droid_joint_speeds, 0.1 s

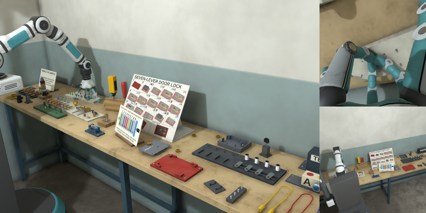R joints 9 59 83 0 37 -19, 656 -95 13, 0 0 -100, 99 16 0, 0, tips 0 -6 131, 105 -34 136, 7 4 132, -6 5 132, -104 -34 137. Torso joints 748. Base. Camera -876 -1740 750, 77 53 -35, 55 -83 -5

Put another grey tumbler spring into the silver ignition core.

[0.00, 0.00, 0.00, 0.00, 0.00, 0.00, 1.00, 0.000, -0.008, 0.010, -0.016, 0.005, 0.009, 0.004, 0.009, 0.015, -0.003, 0.008, 0.014, 0.011, 0.000, 0.004, 0.000, 0.000, 0.000, 0.00]
